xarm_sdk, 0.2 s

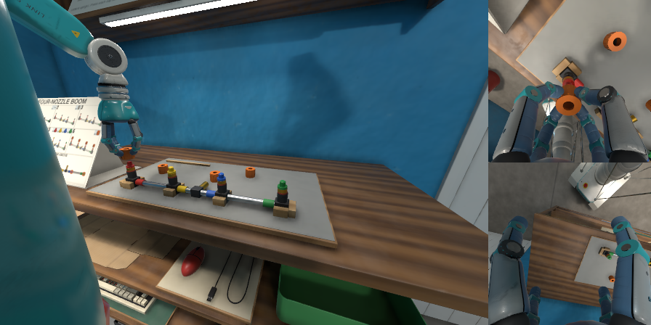R 417 -21 360, 0 0 -100, 0 100 0, 126, tips 0 -73 123, 72 0 123, 0 72 123, -72 0 123. L 200 596 122, -1 1 -100, 85 52 0, 24, tips 0 17 123, 19 0 122, 0 -20 122, -18 0 122. Base. Head 47 19. Camera 140 68 234, 64 69 -33, 73 -68 0
right.set_servo_cartesian([417.5, -21.2, 360.2, 180.0, -0.1, -179.9])
right.set_gripper_position(850)
right.move_thumb(0.0, -72.6, 123.2)
right.move_index(72.4, 0.0, 123.3)
right.move_middle(0.0, 72.4, 123.3)
right.move_ring(-72.4, 0.0, 123.3)
left.set_servo_cartesian([200.1, 596.3, 122.4, -179.9, -0.5, 121.5])
left.set_gripper_position(159)
left.move_thumb(0.0, 17.3, 122.7)
left.move_index(19.2, 0.0, 122.2)
left.move_middle(0.0, -19.7, 122.4)
left.move_ring(-17.9, 0.0, 122.5)
base.move(0.0, 0.0, 0.0)
head.move(47.0, 19.0)

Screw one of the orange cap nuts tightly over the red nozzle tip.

right.set_servo_cartesian([417.8, -21.1, 360.1, 180.0, -0.1, -179.9])
left.set_servo_cartesian([200.6, 599.7, 118.1, -179.9, -0.5, 121.4])
left.set_gripper_position(59)
left.move_thumb(0.0, -4.4, 109.4)
left.move_index(-9.6, 0.0, 104.1)
left.move_middle(0.0, 10.3, 103.1)
left.move_ring(10.5, 0.0, 103.6)
